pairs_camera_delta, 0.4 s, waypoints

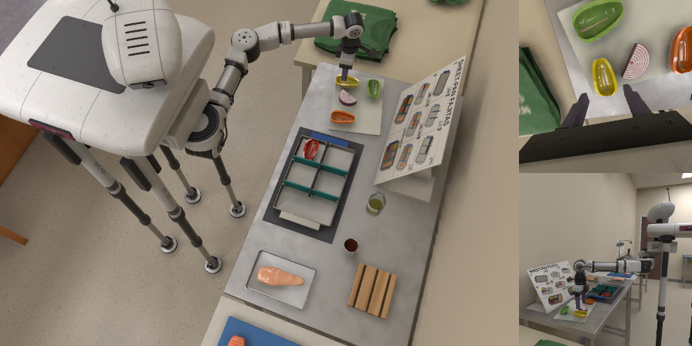R 328 -388 1576, 8 45 89, -28 87 -41, 62. Base. Camera 1361, -8 -44 -90

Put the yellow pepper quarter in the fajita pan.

position x=+2 y=+1 z=+6 rotation rx=+0.4 ry=+0.1 rz=-0.2 | base forward=+0 left=+0 turn_left=+0.0
